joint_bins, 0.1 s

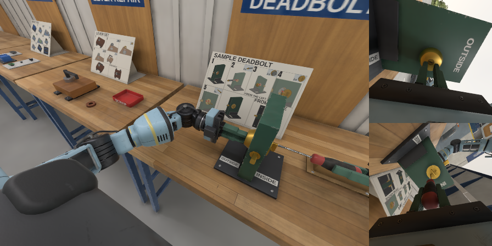R joints 67 33 -27 69 -51 81 121, 577 -181 140, 0 100 -3, -94 1 35, 29. L joints 72 33 -49 79 -40 59 7, 557 63 141, -2 -100 0, 0 0 100, 15. Torso joints 432. Base. Camera 172 43 491, 65 39 -65, 52 -86 0

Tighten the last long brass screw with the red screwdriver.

130 130 126 125 131 130 139 0 128 128 128 128 128 128 128 36 128 128 128 128
